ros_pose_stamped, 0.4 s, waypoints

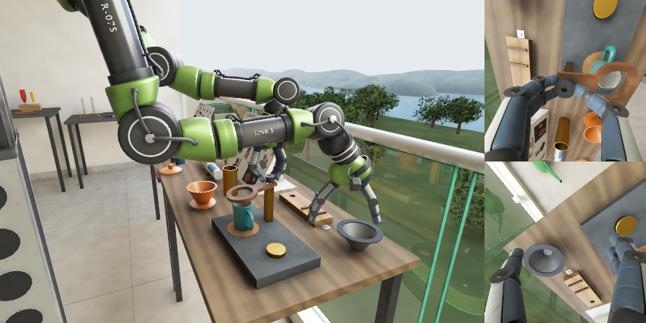R 518 -411 139, 0 1 -100, -74 68 1, 126, tips 0 -75 146, 12 74 146, -12 74 146. L 495 -173 177, 10 -2 -99, -98 20 -10, 22, tips 0 21 145, 12 -19 147, -12 -17 146. Base. Camera -18 -744 471, 56 77 -31, 80 -59 -1
right_pose: {position: {x: 0.5182, y: -0.4110, z: 0.1390}, orientation: {x: -0.402, y: 0.916, z: 0.004, w: 0.001}}
right_gripper: {position: 0.1261}
right_thumb: {thumb_x: 0.0000, thumb_y: -0.0752, thumb_z: 0.1457}
right_index: {index_x: 0.0115, index_y: 0.0739, index_z: 0.1462}
right_middle: {middle_x: -0.0115, middle_y: 0.0736, middle_z: 0.1463}
left_pose: {position: {x: 0.4948, y: -0.1731, z: 0.1771}, orientation: {x: -0.632, y: 0.773, z: -0.039, w: 0.031}}
left_gripper: {position: 0.0217}
left_thumb: {thumb_x: 0.0000, thumb_y: 0.0206, thumb_z: 0.1447}
left_index: {index_x: 0.0115, index_y: -0.0190, index_z: 0.1466}
left_middle: {middle_x: -0.0115, middle_y: -0.0174, middle_z: 0.1464}
base: {forward: 0.0000, left: 0.0000, turn_left: 0.000}

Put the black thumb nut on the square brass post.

right_pose: {position: {x: 0.5184, y: -0.4112, z: 0.1388}, orientation: {x: -0.402, y: 0.916, z: 0.004, w: 0.001}}
right_thumb: {thumb_x: 0.0000, thumb_y: -0.0745, thumb_z: 0.1458}
right_index: {index_x: 0.0115, index_y: 0.0740, index_z: 0.1461}
right_middle: {middle_x: -0.0115, middle_y: 0.0729, middle_z: 0.1464}
left_pose: {position: {x: 0.4959, y: -0.1740, z: 0.1795}, orientation: {x: -0.682, y: 0.729, z: -0.043, w: 0.036}}
left_gripper: {position: 0.0256}
left_thumb: {thumb_x: 0.0000, thumb_y: 0.0233, thumb_z: 0.1449}
left_index: {index_x: 0.0115, index_y: -0.0212, index_z: 0.1467}
left_middle: {middle_x: -0.0115, middle_y: -0.0197, middle_z: 0.1464}
base: {forward: -0.0002, left: -0.0001, turn_left: 0.000}
